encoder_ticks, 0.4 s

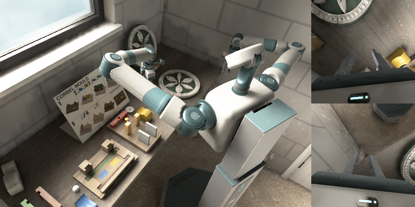R joints 106 78 -110 114 -89 85 -127, 485 -483 87, 0 0 -100, 30 96 0, 41. L joints 107 28 -115 103 102 -71 147, 597 126 93, 0 -1 -100, -98 20 0, 65. Torso joints 689. Base. Camera -373 756 1116, 57 -42 -71, -53 -84 7
3255,2933,799,3348,1039,3010,603,41,3268,2371,741,3217,3205,1245,3726,65,689,0,0,2048

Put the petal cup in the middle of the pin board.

3255,2933,798,3347,1039,3010,602,41,3282,2554,693,3326,3143,1248,3638,68,689,0,0,2048
